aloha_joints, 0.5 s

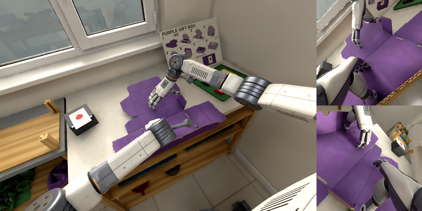R joints 59 7 -42 48 66 -83 -74, 654 -54 888, 8 -11 -99, -10 99 -12, 96, tips 15 -37 106, 21 130 107, 4 130 108, -13 131 104, -31 125 83. L joints 53 35 -81 115 22 -78 73, 492 62 867, 1 -1 -100, -99 14 -1, 71, tips 14 -2 124, 21 -86 126, 4 -91 125, -12 -91 121, -28 -93 108. Torso joints 737. Base. Camera 157 180 1440, 65 -24 -72, -43 -90 -9
[0.929, 0.607, -1.411, 2.002, 0.392, -1.356, 1.271, 0.74, 0.014, -0.002, 0.124, 0.021, -0.086, 0.126, 0.004, -0.091, 0.125, -0.012, -0.091, 0.121, -0.028, -0.093, 0.108, 1.035, 0.123, -0.732, 0.832, 1.155, -1.450, -1.283, 1.00, 0.015, -0.037, 0.106, 0.021, 0.130, 0.107, 0.004, 0.130, 0.108, -0.013, 0.131, 0.104, -0.031, 0.125, 0.083, 0.737, 0.000, 0.000, 0.000]

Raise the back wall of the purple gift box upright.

[0.916, 0.604, -1.423, 1.981, 0.381, -1.346, 1.273, 0.73, 0.015, -0.005, 0.125, 0.021, -0.090, 0.126, 0.004, -0.089, 0.125, -0.012, -0.090, 0.121, -0.028, -0.093, 0.108, 0.967, 0.195, -0.760, 1.036, 1.153, -1.474, -1.158, 1.00, 0.015, -0.037, 0.106, 0.022, 0.130, 0.106, 0.004, 0.130, 0.108, -0.012, 0.131, 0.104, -0.030, 0.125, 0.083, 0.735, 0.000, 0.000, 0.000]
